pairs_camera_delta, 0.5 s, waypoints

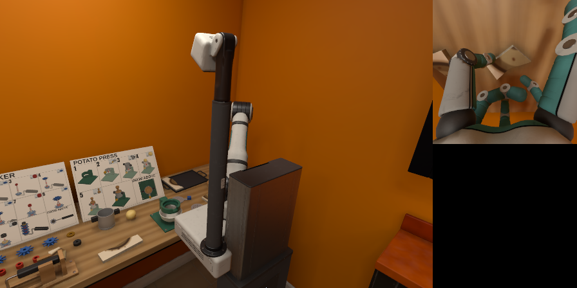R 134 202 1579, -5 94 33, 29 -31 91, 67, tips 0 -41 147, 112 -37 129, 24 33 147, -25 35 147, 20 6 93. Base. Camera 767, 5 -94 -34

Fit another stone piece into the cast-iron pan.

position x=-2 y=+33 z=+13 rotation rx=+0.4 ry=-0.1 rz=+0.3 grip=-1 index index_x=+0 index_y=+0 index_z=+0 middle middle_x=+0 middle_y=-1 middle_z=+0 ring ring_x=+0 ring_y=+1 ring_z=+0 little little_x=+0 little_y=+0 little_z=+0
